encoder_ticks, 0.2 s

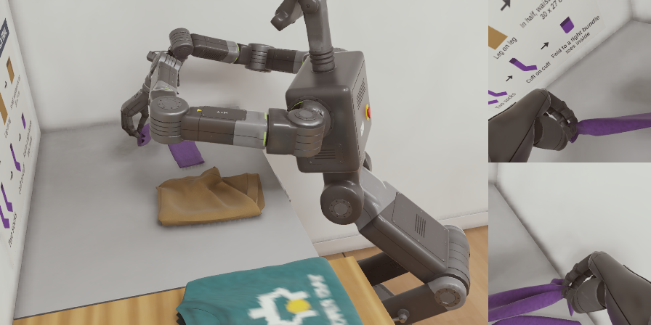R joints 88 32 -60 86 40 -106 74, 628 -229 936, 0 0 -100, 79 -61 0, 0, tips 17 44 122, 21 58 126, 4 53 124, -13 49 122, -27 52 110. L joints 107 18 -89 87 61 -99 95, 593 73 938, 0 0 -100, -86 -51 0, 0, tips 15 -46 122, 22 -57 126, 4 -55 125, -13 -50 122, -27 -52 109. Torso joints 192. Base. Camera -231 1507 1746, 28 -82 -50, -95 -30 -5
3046,2407,1361,3030,2498,837,2890,0,17,44,122,21,58,126,4,53,124,-13,49,122,-27,52,110,3264,2256,1037,3037,2739,918,3132,0,15,-46,122,22,-57,126,4,-55,125,-13,-50,122,-27,-52,109,192,0,0,2048

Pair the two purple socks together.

3036,2438,1372,3075,2511,832,2881,0,22,81,98,19,31,113,5,42,119,-13,50,122,-27,52,110,3264,2249,1044,3066,2748,887,3167,0,21,-81,99,19,-30,112,5,-44,119,-13,-50,122,-27,-52,109,192,0,0,2048
